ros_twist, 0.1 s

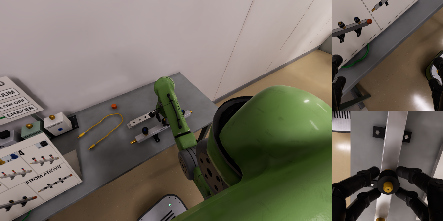R 440 -300 111, 0 0 -100, 100 7 0, 22, tips 18 -19 147, 18 19 146, -18 18 147, -18 -19 146. L 347 431 109, 50 -35 -79, -73 -66 -18, 126, tips 18 74 147, 18 -74 147, -18 -74 147, -18 74 147. Base. Head -37 52. Camera 92 -45 753, 49 -37 -79, -60 -80 0

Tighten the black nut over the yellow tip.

right_twist: {linear: {x: 0.003, y: -0.003, z: -0.002}, angular: {x: 0.00, y: 0.00, z: 1.51}}
right_gripper: {position: 0.022}
right_thumb: {thumb_x: 0.000, thumb_y: 0.000, thumb_z: 0.000}
right_index: {index_x: 0.000, index_y: 0.000, index_z: 0.000}
right_middle: {middle_x: 0.000, middle_y: 0.000, middle_z: 0.000}
right_ring: {ring_x: 0.000, ring_y: 0.000, ring_z: 0.000}
left_twist: {linear: {x: 0.000, y: 0.000, z: 0.000}, angular: {x: 0.00, y: 0.00, z: 0.00}}
left_gripper: {position: 0.126}
left_thumb: {thumb_x: 0.000, thumb_y: 0.000, thumb_z: 0.000}
left_index: {index_x: 0.000, index_y: 0.000, index_z: 0.000}
left_middle: {middle_x: 0.000, middle_y: 0.000, middle_z: 0.000}
left_ring: {ring_x: 0.000, ring_y: 0.000, ring_z: 0.000}
cmd_vel: {linear: {x: 0.000, y: 0.000}, angular: {z: 0.00}}
head: {pan: 0.00, tilt: 0.00}
